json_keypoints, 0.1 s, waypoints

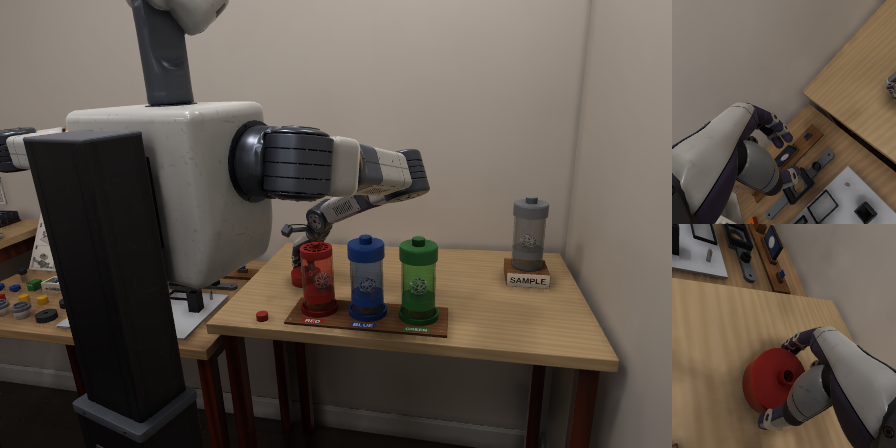R 547 103 852, 0 0 -100, 50 87 0, 91, tips 15 -5 124, 23 99 126, 6 103 125, -10 40 66, -22 39 59. L 467 390 1093, 1 0 -100, -100 0 -1, 32, tips 15 -24 124, 24 -70 125, 6 -70 125, -10 -40 66, -22 -39 60. Base. Camera -494 -608 1391, 83 48 -30, 48 -87 -5
{"right": {"points": [547.1, 103.8, 971.7, 519.8, 55.2, 851.8, 575.0, 151.6, 851.7], "thumb": [15.3, -5.1, 124.2], "index": [23.5, 99.4, 125.6], "middle": [6.2, 102.7, 125.3], "ring": [-9.9, 40.0, 65.6], "little": [-21.6, 38.5, 59.1]}, "left": {"points": [465.4, 389.8, 1213.1, 441.0, 390.0, 1092.8, 492.5, 389.9, 1093.4], "thumb": [14.8, -23.5, 124.0], "index": [23.7, -70.0, 125.4], "middle": [6.2, -70.2, 125.3], "ring": [-10.3, -40.0, 65.8], "little": [-21.8, -38.7, 59.8]}, "base": [0.0, 0.0, 0.000]}

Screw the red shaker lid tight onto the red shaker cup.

{"right": {"points": [546.5, 103.5, 971.2, 522.1, 60.4, 851.1, 572.2, 146.5, 851.3], "thumb": [15.4, 2.4, 124.2], "index": [23.5, 93.2, 125.5], "middle": [6.2, 97.0, 125.3], "ring": [-9.9, 40.0, 65.8], "little": [-21.4, 38.5, 59.2]}, "left": {"points": [466.2, 389.4, 1213.3, 441.8, 389.7, 1093.1, 493.2, 389.3, 1093.6], "thumb": [15.0, -23.9, 124.0], "index": [23.7, -70.4, 125.0], "middle": [6.1, -70.9, 125.3], "ring": [-10.4, -39.9, 65.7], "little": [-21.5, -38.7, 59.9]}, "base": [0.1, -0.1, 0.000]}
